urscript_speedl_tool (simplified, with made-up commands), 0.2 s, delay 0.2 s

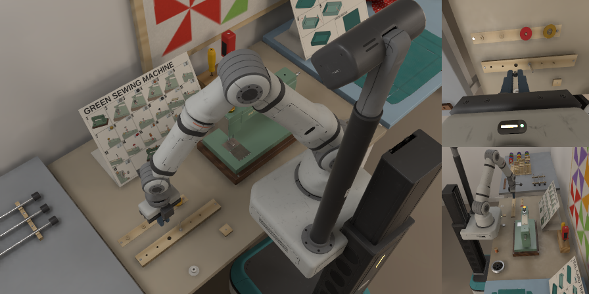R -165 1186 639, 0 100 0, 75 0 66, 10. Base. Camera 2079, 0 79 61, 100 0 0

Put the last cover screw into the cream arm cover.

speedl(in_tool([0.019, 0.258, -0.104, 0.00, 0.00, 0.00]), a=5)
rq_move(255)
set_base([0.000, 0.000, 0.00])
